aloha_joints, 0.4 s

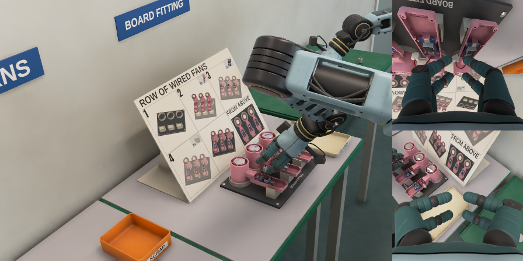R joints 109 94 -121 132 -97 37 -93, 452 -247 167, 54 45 -71, 65 -76 1, 16, tips 19 -16 109, 19 16 109, -19 16 109, -19 -16 109. L joints 107 12 -130 123 -134 73 -142, 440 55 80, 64 7 -77, -7 100 4, 18, tips 19 17 131, 19 -17 131, -19 -17 131, -19 17 131. Torso joints 694. Base. Camera 62 960 752, 47 -72 -50, -86 -51 -8
[1.861, 0.213, -2.267, 2.142, -2.331, 1.282, -2.476, 0.16, 0.019, 0.017, 0.131, 0.019, -0.017, 0.131, -0.019, -0.017, 0.131, -0.019, 0.017, 0.131, 1.901, 1.646, -2.106, 2.300, -1.695, 0.652, -1.627, 0.14, 0.019, -0.016, 0.109, 0.019, 0.016, 0.109, -0.019, 0.016, 0.109, -0.019, -0.016, 0.109, 0.694, 0.000, 0.000, 0.000]

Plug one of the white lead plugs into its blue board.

[1.841, 0.211, -2.276, 2.070, -2.336, 1.234, -2.503, 0.16, 0.019, 0.017, 0.131, 0.019, -0.018, 0.130, -0.019, -0.017, 0.131, -0.019, 0.017, 0.131, 1.902, 1.646, -2.106, 2.300, -1.693, 0.652, -1.628, 0.14, 0.019, -0.016, 0.109, 0.019, 0.016, 0.109, -0.019, 0.016, 0.108, -0.019, -0.016, 0.109, 0.694, 0.000, 0.000, 0.000]
